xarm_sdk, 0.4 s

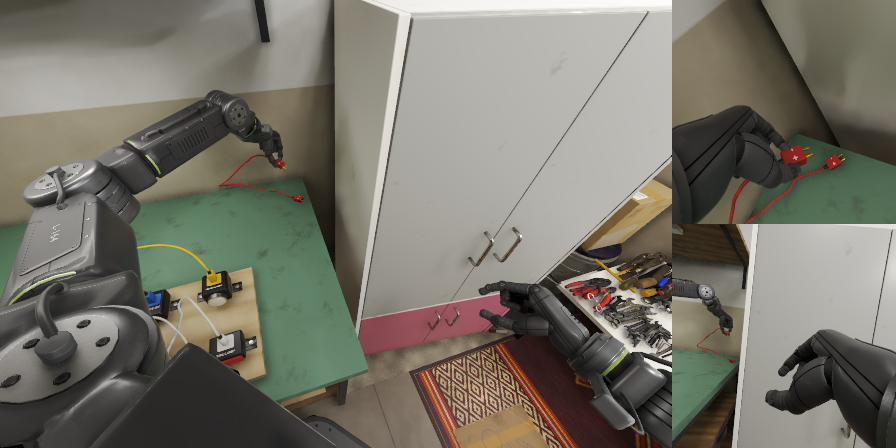R 411 -83 161, 6 79 -61, 77 35 54, 11, tips 13 22 105, 13 56 105, 6 36 62, -8 34 56, -18 33 50. L 590 484 157, 3 -13 -99, -98 -20 0, 8, tips 13 -26 105, 13 -54 105, 5 -38 52, -8 -36 47, -18 -35 43. Base. Head 29 46. Camera 124 40 543, 61 33 -72, 48 -88 0
right.set_servo_cartesian([411.2, -82.5, 160.9, 138.4, -35.7, 142.1])
right.set_gripper_position(118)
right.move_thumb(13.1, 22.4, 104.9)
right.move_index(12.5, 56.1, 105.1)
right.move_middle(5.7, 36.3, 62.3)
right.move_ring(-8.0, 33.6, 55.7)
right.move_little(-17.6, 33.3, 49.7)
left.set_servo_cartesian([590.3, 483.8, 156.9, 179.9, -7.8, -78.5])
left.set_gripper_position(80)
left.move_thumb(13.1, -26.0, 104.5)
left.move_index(12.6, -54.2, 105.1)
left.move_middle(5.4, -38.2, 52.2)
left.move_ring(-8.1, -35.8, 47.1)
left.move_little(-18.2, -34.9, 42.8)
base.move(0.0, 0.0, 0.0)
head.move(28.7, 45.7)

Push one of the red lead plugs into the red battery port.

right.set_servo_cartesian([411.5, -83.1, 160.7, 138.4, -35.7, 142.1])
right.set_gripper_position(122)
right.move_thumb(12.9, 22.5, 104.9)
right.move_index(12.4, 56.0, 105.1)
right.move_middle(5.7, 36.2, 62.3)
right.move_little(-17.4, 33.3, 49.8)
left.set_servo_cartesian([590.6, 483.3, 157.0, 179.9, -7.8, -78.5])
left.set_gripper_position(0)
left.move_thumb(13.9, -34.7, 102.3)
left.move_index(13.8, -45.7, 102.9)
left.move_middle(5.4, -37.8, 52.7)
left.move_ring(-8.2, -35.9, 46.9)
left.move_little(-17.9, -34.9, 42.8)
base.move(-1.1, 1.1, 0.5)
